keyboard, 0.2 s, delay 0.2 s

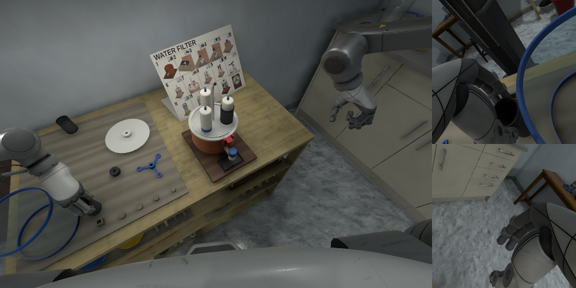R 419 461 408, 0 100 0, 91 0 -42, 42, tips 14 22 134, 26 79 135, 7 80 135, -11 44 71. L -416 583 174, 0 100 0, -75 0 66, 42, tips 14 -21 134, 26 -80 135, 7 -80 135, -11 -44 68. Base. Head -6 55. Camera 667, 0 83 56, 100 0 0

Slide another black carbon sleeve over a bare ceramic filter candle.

L> r10 x15 thumb 0 -1 0 ring 0 -1 -3
